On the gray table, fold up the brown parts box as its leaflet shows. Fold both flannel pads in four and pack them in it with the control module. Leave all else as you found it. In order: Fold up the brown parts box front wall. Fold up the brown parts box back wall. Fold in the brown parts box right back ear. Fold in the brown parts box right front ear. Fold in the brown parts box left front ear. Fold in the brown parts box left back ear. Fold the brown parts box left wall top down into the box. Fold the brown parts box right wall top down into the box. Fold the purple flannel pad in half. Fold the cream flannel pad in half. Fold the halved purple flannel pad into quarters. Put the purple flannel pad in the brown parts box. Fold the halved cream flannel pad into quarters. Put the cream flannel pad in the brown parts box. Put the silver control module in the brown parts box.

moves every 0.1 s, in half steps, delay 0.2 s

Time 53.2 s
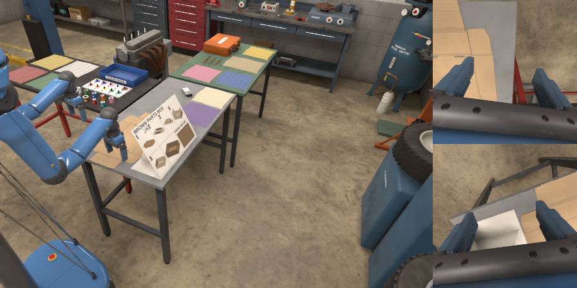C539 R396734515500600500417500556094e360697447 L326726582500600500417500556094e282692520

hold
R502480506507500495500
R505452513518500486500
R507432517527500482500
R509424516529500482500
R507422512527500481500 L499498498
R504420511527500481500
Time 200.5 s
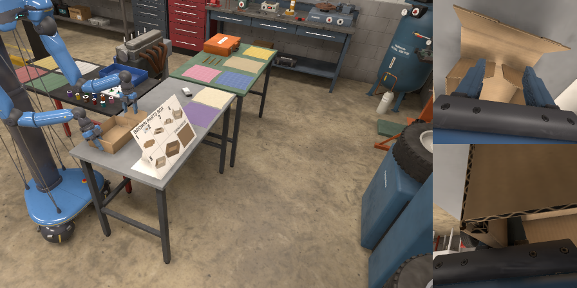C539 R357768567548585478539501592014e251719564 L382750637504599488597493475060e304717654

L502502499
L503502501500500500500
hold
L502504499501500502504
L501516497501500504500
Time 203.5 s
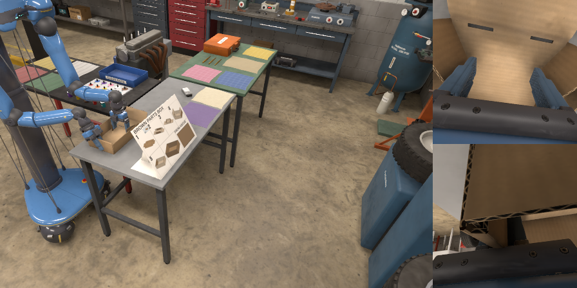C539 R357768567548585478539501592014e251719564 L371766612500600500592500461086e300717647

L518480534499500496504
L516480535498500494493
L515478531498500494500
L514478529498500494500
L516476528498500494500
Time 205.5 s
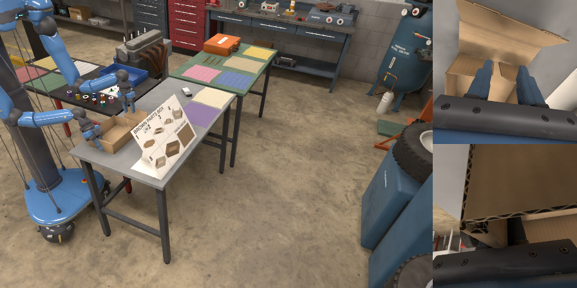C539 R357768567548585478539501592014e251719564 L381748636509598485597488479040e302717655

L512498519482474514500
L513498521484474513500
L513498521484474515500
L513496521482472514500
L515496520482472514500
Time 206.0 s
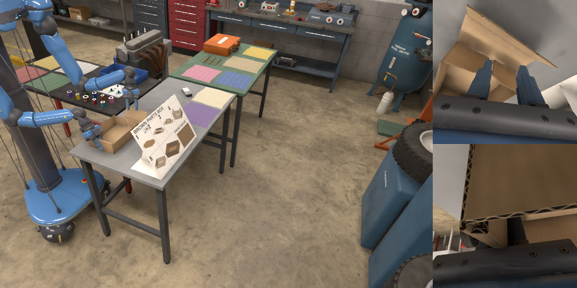C539 R357768567548585478539501592014e251719564 L384748641503596471600498503040e307716659

L515498520484474513500
L515496520484474513500
L514496518484474513500
L514498518482474514500
L515496520482474514500
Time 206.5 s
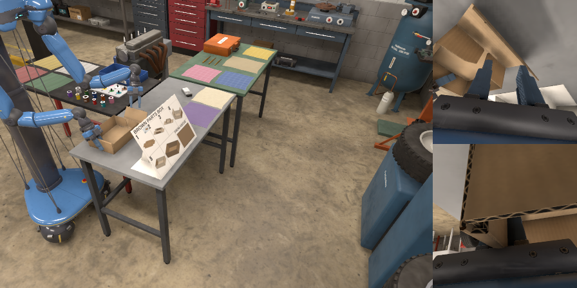C539 R357768567548585478539501592014e251719564 L387746647500589454594515530040e311714663

L515496522484474513503
L515498520484474513500
L514498518484474513500
L512506513484474513500
L509518507484474513503
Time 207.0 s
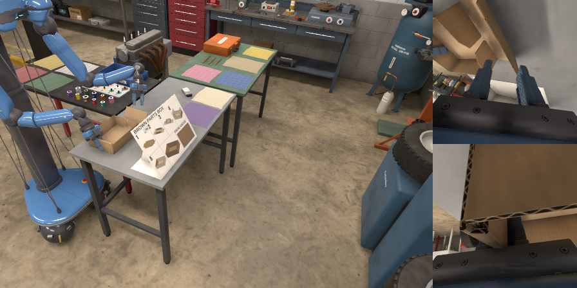C539 R357768567548585478539501592014e251719564 L390745652502581442583531547040e313713668

L508522503484476513500
L508522503484476513500
L508522503486476512500
L506522504486476512500
L508522503484476513500
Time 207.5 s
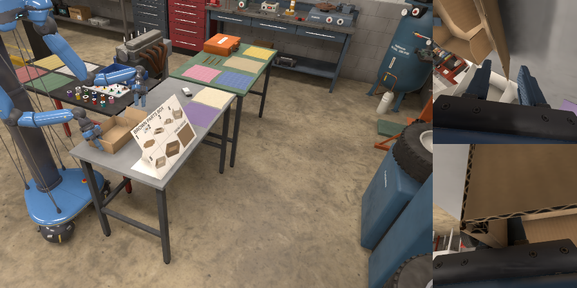C539 R357768567548585478539501592014e251719564 L393748654508572431565549558043e312713671

L509522505484476513500
L509522505486476512500
L508522503486476512500
L509522505486474512500
L505522502483476511500
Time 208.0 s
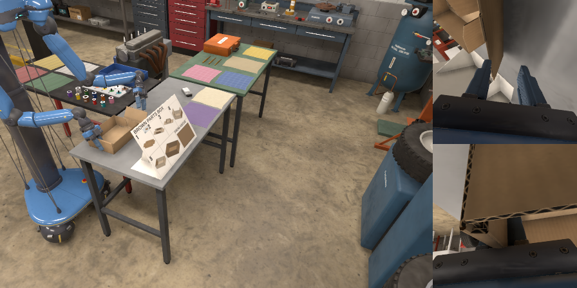C539 R357768567548585478539501592014e251719564 L394754656518561423541567562043e310714672

L497522482478486511500
L488520464475496512510
L486510460475500512500
L488502464478500509518
L489498468485500506500
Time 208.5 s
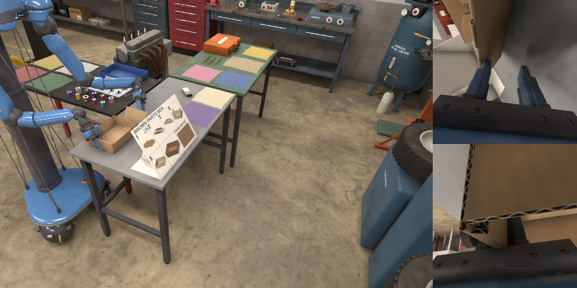C539 R357768567548585478539501592014e251719564 L394760652524548416522582553043e308714672

L487498468491500504503
L487498468
L488502470498502501500
L494502481
hold
